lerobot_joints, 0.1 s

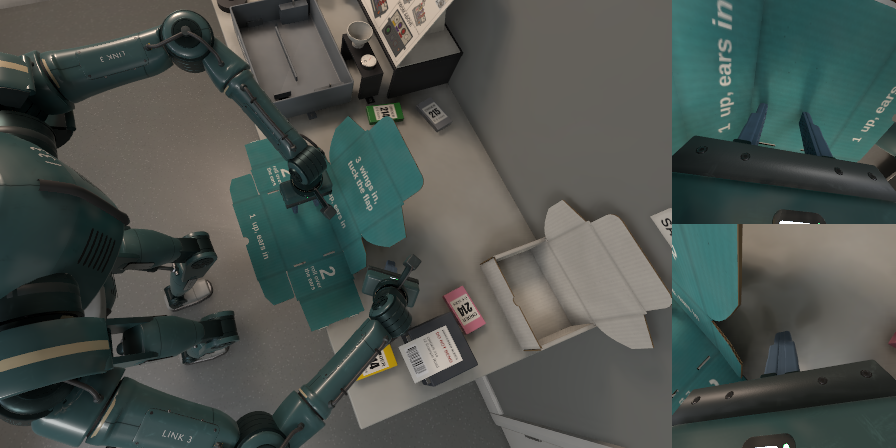R joints 57 41 -62 71 88 -52 -37, 625 -200 840, 40 52 -76, 80 -60 1, 0. L joints 93 8 -117 75 100 -67 -24, 493 22 822, -2 3 -100, -100 -3 2, 46. Torso joints 371. Base. Camera 378 -329 1682, 18 30 -94, 93 -36 7
{"right_j1.pos": 57.3, "right_j2.pos": 40.8, "right_j3.pos": -61.7, "right_j4.pos": 71.2, "right_j5.pos": 88.0, "right_j6.pos": -51.9, "right_j7.pos": -36.7, "right_grip.pos": 0, "left_j1.pos": 92.6, "left_j2.pos": 7.9, "left_j3.pos": -116.7, "left_j4.pos": 74.9, "left_j5.pos": 100.5, "left_j6.pos": -67.4, "left_j7.pos": -24.4, "left_grip.pos": 41, "t1.pos": 370.9, "forward.pos": 0.0, "left.pos": 0.0, "turn_left.pos": 0.0}

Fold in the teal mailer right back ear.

{"right_j1.pos": 57.0, "right_j2.pos": 38.0, "right_j3.pos": -62.4, "right_j4.pos": 69.2, "right_j5.pos": 86.5, "right_j6.pos": -50.6, "right_j7.pos": -36.1, "right_grip.pos": 0, "left_j1.pos": 91.2, "left_j2.pos": 7.5, "left_j3.pos": -117.1, "left_j4.pos": 74.0, "left_j5.pos": 99.4, "left_j6.pos": -66.4, "left_j7.pos": -24.3, "left_grip.pos": 41, "t1.pos": 370.9, "forward.pos": 0.1, "left.pos": 0.0, "turn_left.pos": 0.0}
